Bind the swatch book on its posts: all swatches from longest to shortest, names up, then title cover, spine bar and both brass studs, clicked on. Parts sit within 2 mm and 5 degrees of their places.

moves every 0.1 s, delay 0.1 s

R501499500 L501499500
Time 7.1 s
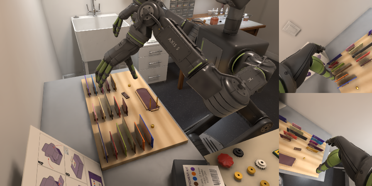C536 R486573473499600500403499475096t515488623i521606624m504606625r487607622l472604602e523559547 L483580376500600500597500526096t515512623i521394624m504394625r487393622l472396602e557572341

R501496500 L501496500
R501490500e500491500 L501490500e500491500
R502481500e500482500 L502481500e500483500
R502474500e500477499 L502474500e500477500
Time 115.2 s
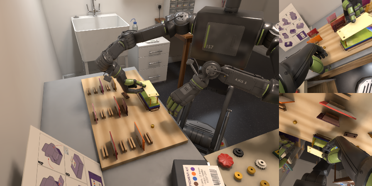C536 R506627429599514505486599503000t515540624i523553625m506553625r490543556l478542551e484594501 L541632399494599513591500541035t515478625i521429625m504428626r488427622l473425609e638597376

hold
hold
R502502500500500499500
R502505500500500498500
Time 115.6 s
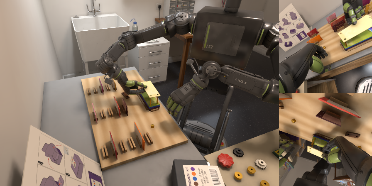C536 R507628429599512505488599503000t515540624i523553625m506553625r490543556l478542551e484594501 L541632399494599513591500541035t515478625i521429625m504428626r488427622l473425609e638597376

R502508500500500498500
R501508500500500498500
R501507500
R501505500501500501500
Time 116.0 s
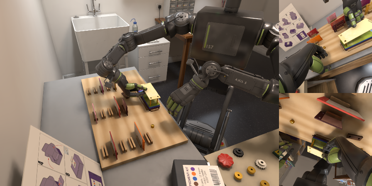C536 R507631429599509505491600504000t515540624i523553625m506553625r490543556l478542551e485596500 L541632399494599513591500541035t515478625i521429625m504428626r488427622l473425609e638597376

R502502500503500503500
R502499500505501504500
hold
R501498501501500501500
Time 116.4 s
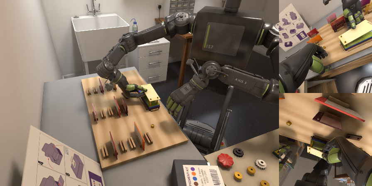C536 R507632429599513505487599509000t515540624i523553625m506553625r490543556l478542551e485596499 L541632399494599513591500541035t515478625i521429625m504428626r488427622l473425609e638597376

hold
hold
R502500500503500502500
R502501500506500503500
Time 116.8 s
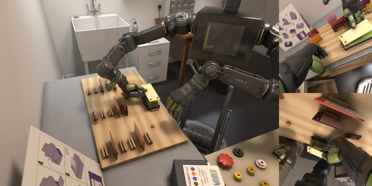C536 R507632429599514505486598510000t515540624i523553625m506553625r490543556l478542551e485596499 L541632399494599513591500541035t515478625i521429625m504428626r488427622l473425609e638597376

R502501500507500504500
R502501500506501504500
hold
R501500501501500501500
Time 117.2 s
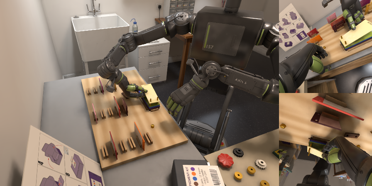C536 R507633429598518506482597518000t515540624i523553625m506553625r490543556l478542551e485595497 L541632399494599513591500541035t515478625i521429625m504428626r488427622l473425609e638597376

R501499501
hold
Rt500509497i500496499m500495498
Rt500503499i500499499m500498499
Rt500499500i500501500m500501500
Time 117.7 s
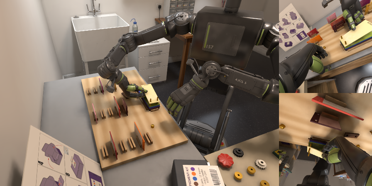C536 R507634429598518506481596519000t515539624i524553625m506553625r490543556l478542551e485595497 L541632399494599513591500541035t515478625i521429625m504428626r488427622l473425609e638597376

Rt500497500i500503500m500503500
Rt500495500i500505500m500505500
hold
Rt500499500
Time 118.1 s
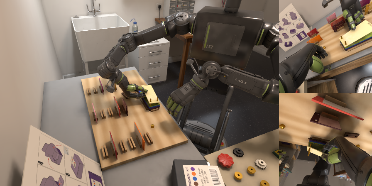C536 R507633429598518506481596518007t515536624i524557625m506557625r490543556l478542551e484595497 L541632399494599513591500541035t515478625i521429625m504428626r488427622l473425609e638597376

hold
Rt500501500
hold
R501499501
R500499502
R498499504
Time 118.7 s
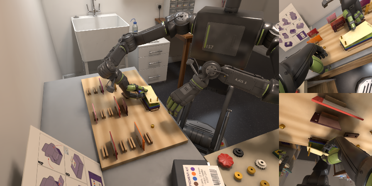C536 R507634429598518506481596518009t515535624i524559625m506559626r490543556l478542551e484595497 L541632399494599513591500541035t515478625i521429625m504428626r488427622l473425609e638597376

R495499509500500501500
R492498514499500503500
R489498517498500504500
R487497518498500505500
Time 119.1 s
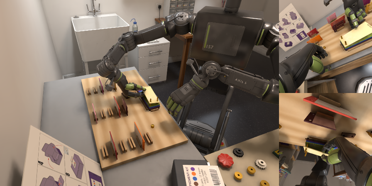C536 R504634434598521506479596517009t515535624i524559625m506559626r490543556l478542551e484593502 L541632399494599513591500541035t515478625i521429625m504428626r488427622l473425609e638597376

R486494515497500509500
R485489511495500514500
R486483506493500519500m500502500r500499501l500500501
R488479503491500523500t500499500i500501500r500498503l500499504
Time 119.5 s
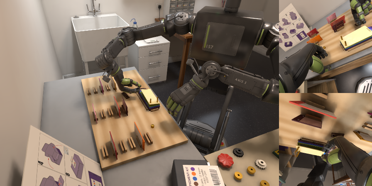C536 R497631439593536504464592512009t515535624i524559625m506559626r490543556l478542551e483587510 L541632399494599513591500541035t515478625i521429625m504428626r488427622l473425609e638597376

R488478503490499525500t500498501r500498507l501497504
R487480507489498525500r500500505l500499504
R484486515489497524500i500501501r500499502
R480492523488496524500r500500502l500500502
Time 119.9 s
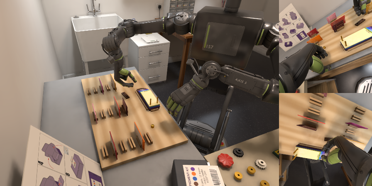C536 R490624441574567497433574498012t514533625i524560625m506561626r490542562l478540555e483578522 L541632399494599513591500541035t515478625i521429625m504428626r488427622l473425609e638597376

R477496528488494523500
R476498530488494523500r500500502l501500502
R476499530487494523500r500500502
R476499530487494523500l500500502e530458539
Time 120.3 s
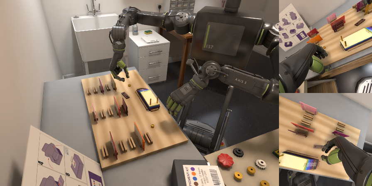C536 R478624453547587488413544481013t514533625i524561626m506561626r490541564l478540557e492560542 L541632399494599513591500541035t515478625i521429625m504428626r488427622l473425609e638597376

R477500530488494522500r500500502e531465533
R477502528488495521500r500499501
R479507526490496518500r500499501
R483511521492496514500l501500501
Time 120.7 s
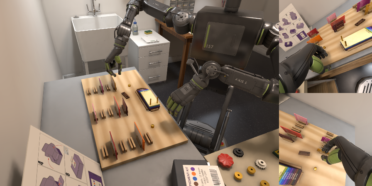C536 R466626464519595475406510468013t514533625i524561626m506561626r490541566l478539559e504548554 L541632399494599513591500541035t515478625i521429625m504428626r488427622l473425609e638597376

R489511515494498510500
R493508509497499506500
R497503504
hold
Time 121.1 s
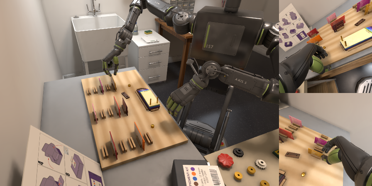C536 R461630470508595469407496464013t514533625i524561626m506561626r490540566l479539560e506549556 L541632399494599513591500541035t515478625i521429625m504428626r488427622l473425609e638597376

hold
R501504500
R501510500499500501500
R501513499
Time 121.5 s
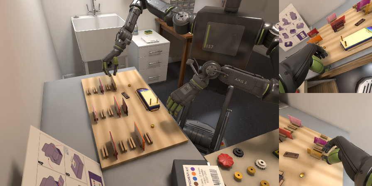C536 R461632470508595469407496464013t514533625i524561626m506561626r490540566l479539560e505550556 L541632399494599513591500541035t515478625i521429625m504428626r488427622l473425609e638597376

R501511499
R501506500
hold
hold
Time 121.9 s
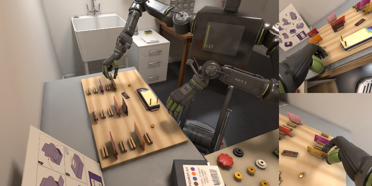C536 R461636470507595468407495464013t514533625i524561626m506561626r490540566l479539560e504553556 L541632399494599513591500541035t515478625i521429625m504428626r488427622l473425609e638597376

R502498500t501506500i500493500m500494500
hold
Rt500506499i500493499m500494499
Rt500506499i500494499m500494499
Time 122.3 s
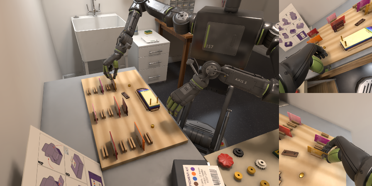C536 R461636470507595468407495464002t515538625i524554626m506555626r490540566l479539560e504553556 L541632399494599513591500541035t515478625i521429625m504428626r488427622l473425609e638597376

Ri499496499m500498499
Rt501510497i499495498m499497498r500500498l500500498
Rt502515494i498493497m499495497r500500497
Rl501500497
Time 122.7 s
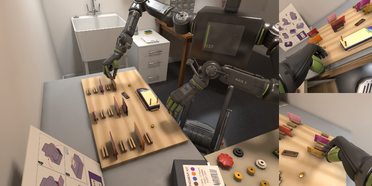C536 R461636470507595468407495464000t515540624i524553626m506554625r490540564l479540558e504553556 L541632399494599513591500541035t515478625i521429625m504428626r488427622l473425609e638597376

R501498500t502514495i498491497m500493497r500500497
R501494500r500500497l501500498
R501488501r500500497l500500498
R501476501
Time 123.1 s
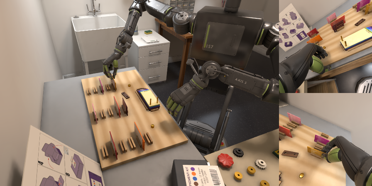C536 R461634470507595468407495465000t515540624i524552626m507553625r490540561l479540556e505551556 L541632399494599513591500541035t515478625i521429625m504428626r488427622l473425609e638597376

R502466499501500499500r500500497l500500498
R507465495503500495500
R511471489505500490500t502515494r500501497l500501498
R517484481507501483500
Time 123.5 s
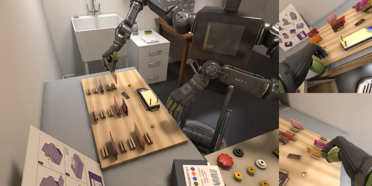C536 R463620468514595472406503465000t515540624i524552626m507553625r490540558l479540553e507541554 L541632399494599513591500541035t515478625i521429625m504428626r488427622l473425609e638597376

R523495476509501478500
R526501473510501475500r499501499l500501498
R527501473511501475500
R527501473511501475500
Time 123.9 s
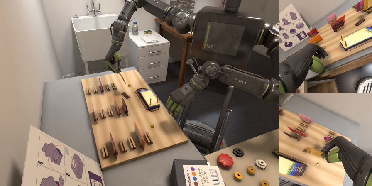C536 R475620457546588485413540470000t515540624i524552626m507553625r490541557l478541551e496550545 L541632399494599513591500541035t515478625i521429625m504428626r488427622l473425609e638597376

R527501474510501475500t502515495r500502499
R527502475510501475500
R527503475511501475500e481562456
R527503475512501475500
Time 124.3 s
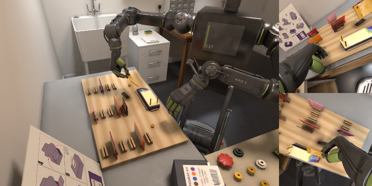C536 R487620447575566496435573480000t515540624i524552626m507553625r490543556l478541551e485575529 L541632399494599513591500541035t515478625i521429625m504428626r488427622l473425609e638597376

R528503474511501476500
R528505475511500476500
R527507476511500477500
R525512479510501479500e502521465
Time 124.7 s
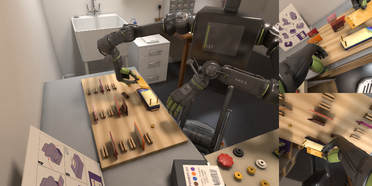C536 R499621436594535504465594494000t515540624i524552626m507553625r490543556l478541551e483591509 L541632399494599513591500541035t515478625i521429625m504428626r488427622l473425609e638597376

R522516482508501482500e503514473
R517514487505501486500
R511510491503501491500
R506506496
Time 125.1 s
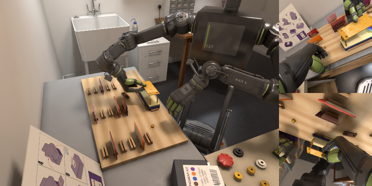C536 R506627430599514505486599503000t515540624i524552626m507553625r490543556l478541551e485597501 L541632399494599513591500541035t515478625i521429625m504428626r488427622l473425609e638596376

hold
hold
hold
R501501501504501500500
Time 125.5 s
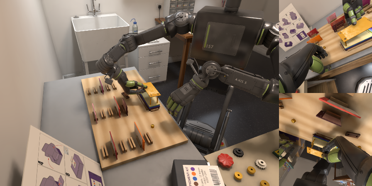C536 R507627429599513505487599504000t515540624i524552626m507553625r490543556l478541551e485597500 L541632399494599513591500541035t515478625i521429625m504428626r488427622l473425609e638596376

R501503500508502499500e499498493
R501505500507502499500
R501507501505501500500e499497496
R502507501505501502500
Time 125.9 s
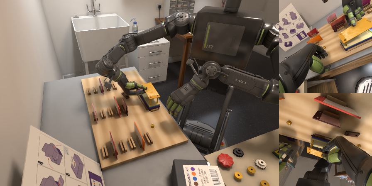C536 R507630429599511504488598514000t515540624i524552626m507553625r490543556l478541551e485596498 L541632399494599513591500541035t515478625i521429625m504428626r488427622l473425609e638597376

R501506501505501503500
R502505501507501504500
R502503500508501505500
R502501500e499497495
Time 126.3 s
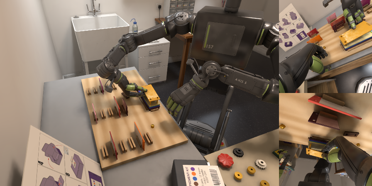C536 R507633429599516504483596523000t515540624i524552626m507554625r490543556l478541551e485596496 L541632399494599513591500541035t515478625i521429625m504428626r488427622l473425609e638596376

Re499497499
R501498501500500500500
hold
hold
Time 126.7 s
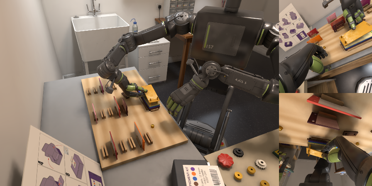C536 R507633429598517504482595525000t515540624i524552626m507554625r490543556l478541551e484595496 L541632399494599513591500541035t515478625i521429625m504428626r488427622l473425609e638597376

R502499500502500501500
R502500500503500502500
R502500500503500503500
R502499500503500503500e499496497
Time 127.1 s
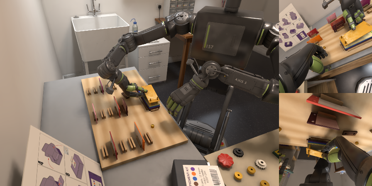C536 R507633429598519505480594528000t515540624i524552626m507554625r490543556l478541551e484595495 L541632399494599513591500541035t515478625i521429625m504428626r488427622l473425609e638597376

hold
R501499500501500500500t504515495
hold
hold
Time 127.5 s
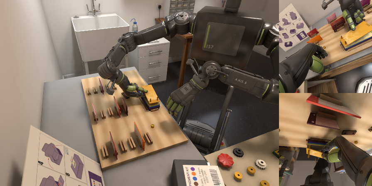C536 R507633429598520505479593530000t515540625i524552626m507554625r490543556l478541551e484594494 L541632399494599513591500541035t515478625i521429625m504428626r488427622l473425609e638597376

Rt502511496i498494497m499495497
Rt501504499i499498499m500498499
Rt500499500i500501500m500501500
Rt500497500i500503500m500503500
Rt500495500i500505500m500505500
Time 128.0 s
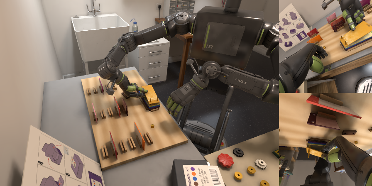C536 R507633429598520505479593530002t515538625i524554626m507556625r490543556l478541551e484594494 L541632399494599513591500541035t515478625i521429625m504428626r488427622l473425609e638597376

Rt500493500i500509500m500507500r500498504l500500503
Rt500496500i500506500m500505500r500499504l500499503
Rm500502500r500498507l501498506
Rl500499503
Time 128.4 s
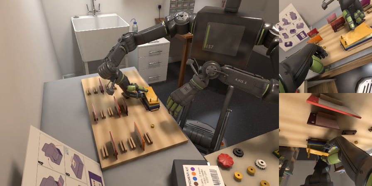C536 R507633429598520505479593530014t515533625i524561626m507562625r490541560l478540554e484594494 L541632399494599513591500541035t515478625i521429625m504428626r488427622l473425609e638597376

R501499501r500500503
R501499502r500500502l500500502
R500499503r500500502
R498498505500500501500
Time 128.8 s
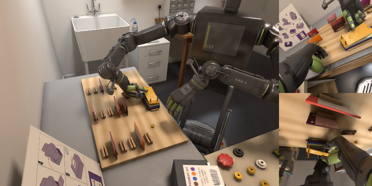C536 R507634430598520505479593530014t515533625i524561626m507562625r490541564l478540558e484594495 L541632399494599513591500541035t515478625i521429625m504428626r488427622l473425609e638597376

R495498510499500502500r500500502l501500501
R491498515499500503500l501500501
R488498518498500504500
R486496518498500506500l500499501
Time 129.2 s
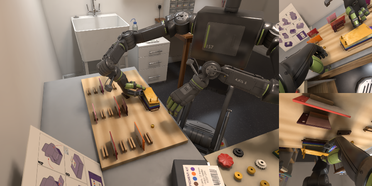C536 R503633435597524505475593528014t515533625i524561626m507562625r490541566l479540559e483592500 L541632399494599513591500541035t515478625i521429625m504428626r488427622l473425609e638597376

R485492514496500511500
R485488509494500516500m500499500
R487482504492500521500
R490477499491499524500
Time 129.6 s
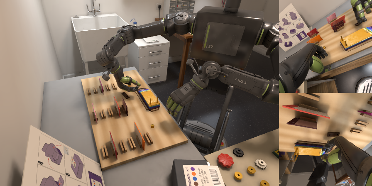C536 R496630439589545501455587521013t515533625i524561626m507561625r490541566l479539560e482586509 L541632399494599513591500541035t515478625i521429625m504428626r488427622l473425609e638597376

R494478489490498525500
R498482477489497525500
R503489461488495523500
R508494449487492522500e499506465
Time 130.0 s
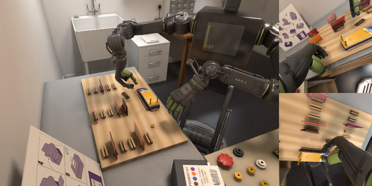C536 R493623430567574495426567505013t515533625i524561626m507561625r490541566l479539560e481583507 L541632399494599513591500541035t515478625i521429625m504428626r488427622l473425609e638597376

R510498442487491522500e500505459
R511499440487491522500e503506456
R511499440487491522500
R511499440487491522500
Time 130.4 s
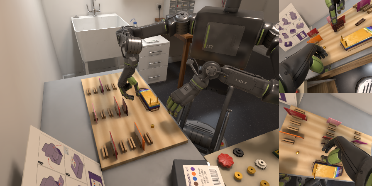C536 R496623404542590487410539483013t515533625i524561626m507561625r490541566l479539560e483586489 L541632399494599513591500541035t515478625i521429625m504428626r488427622l473425609e638596376

R511502441488492522500
R510504444488492521500
R509508453489493518500
R507512464491495515500
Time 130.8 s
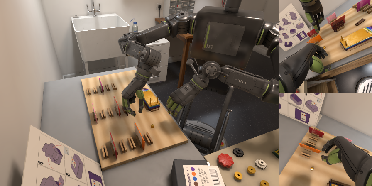C536 R499625379516595474406507468013t515533625i524561626m507561625r490541566l479539560e488589472 L541632399494599513591500541035t515478625i521429625m504428626r488427622l473425609e638596376

R505513477494497510500
R503511487497498506500
R501506495
hold
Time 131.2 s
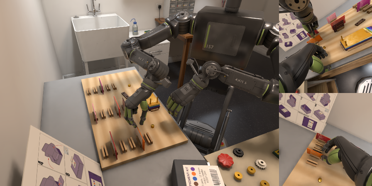C536 R500629372507595469407496465013t515533625i524561626m507561625r490541566l479539560e491592468 L541632399494599513591500541035t515478625i521429625m504428626r488427622l473425609e638596376

R501500501
hold
hold
hold
R500505500
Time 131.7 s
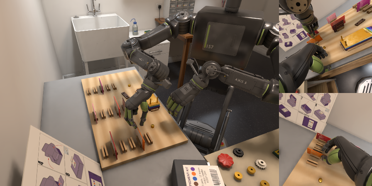C536 R500630372507595469406496465013t515533625i524561626m507561625r490541566l479539560e491592468 L541632399494599513591500541035t515478625i521429625m504428626r488427622l473425609e638596376

R500510500e500502501
R500513500500499499500
R500510500
R501506501500500500500
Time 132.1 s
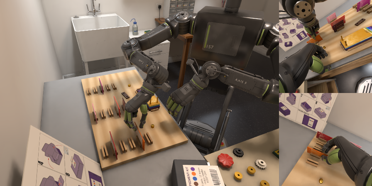C536 R499634372508595470407497464013t515533625i524561626m507561625r490541566l479539560e491594468 L541632399494599513591500541035t515478625i521429625m504428626r488427622l473425609e638597376

hold
hold
hold
Rt500506500i500494500m500495500
hold
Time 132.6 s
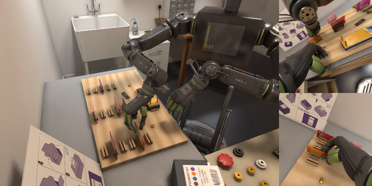C536 R499635372508595469407497464013t515533625i524561626m507560625r490541566l479539560e491594468 L541632399494599513591500541035t515478625i521429625m504428626r488427622l473425609e638597376

Rt500506500i499494500m500495500
Rt500506500i499494500m500494500
Rt500505500i500495500m500495500
Rt500506498i499497499m499498499r500500499
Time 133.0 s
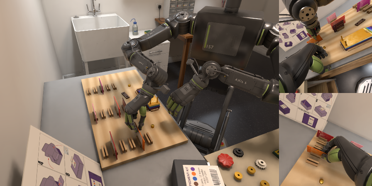C536 R499635372508595469407496464000t515539625i524554626m507554626r490541566l479539560e491594468 L541632399494599513591500541035t515478625i521429625m504428626r488427622l473425609e638597376

Rt501511495i499496497m499497497r500500497l501501498
Rt502516493i498494496m499495496
R502497500t502514494r500500497l501500497
R502492500t501514495i498492497m499493497r500500497l501500497
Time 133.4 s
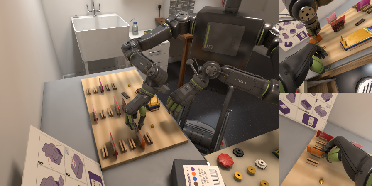C536 R499635372508595469407497464000t515541624i524554625m506554625r490541564l479539558e491594468 L541632399494599513591500541035t515478625i521429625m504428626r488427622l473425609e638597376

R501482501r500500497
R501470501r500500497l500500498
R501464504501500497500t502514495r500500497l500500498
R501467510503500493500e494483502
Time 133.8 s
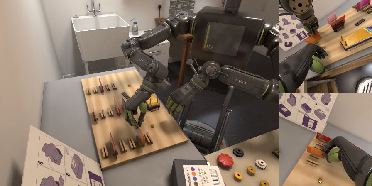C536 R500626372509595469407497464000t515540624i523553625m505554625r490540560l479539555e490590468 L541632399494599513591500541035t515478625i521429625m504428626r488427622l473425609e638597376

R501477520506501487500r500501497l500501498
R502489528509501481500
R502498533510501477500
R502501535511501475500r499501499l500501499
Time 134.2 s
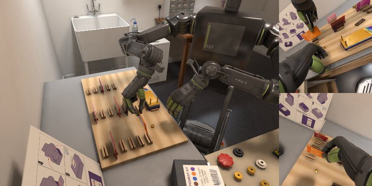C536 R501619382529593479408521466000t515540624i523553625m505554625r490541557l479540552e486586474 L541632399494599513591500541035t515478625i521429625m504428626r488427622l473425609e638597376

R502502535511501474500
R503502535511501475500
R503503535511501475500r500501499l500501499
R503503535511501475500
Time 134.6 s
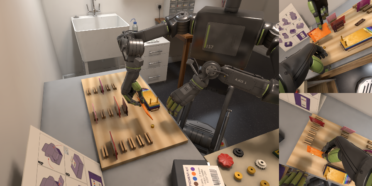C536 R502620397561579492422557474000t515540624i523553625m505554625r490542557l478541552e484588484 L541632399494599513591500541035t515478625i521429625m504428626r488427622l473425609e638597376

R503504536511501475500
R504504536511501475500
R504505535511501475500
R504505535511501476500
